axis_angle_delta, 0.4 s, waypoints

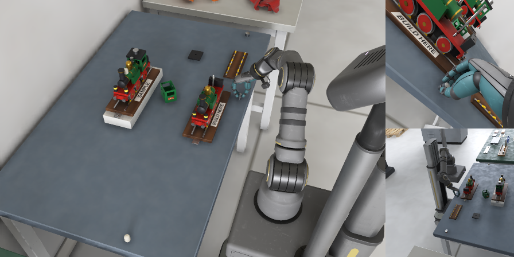R 288 -428 26, 0 0 -100, 100 0 0, 10, tips 13 28 104, 20 51 106, 6 51 105. Base. Camera 92 698 1061, 22 -64 -74, -95 -32 -1

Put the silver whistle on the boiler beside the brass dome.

position: 0.0 0.0 -0.1; rotation: 0.42 0.18 -0.89 0.8; gripper: 0.0; thumb: 0.0 0.4 -0.1; index: 0.0 -0.5 -0.1; middle: 0.0 -0.2 0.0
base: 0.0 0.0 0.0
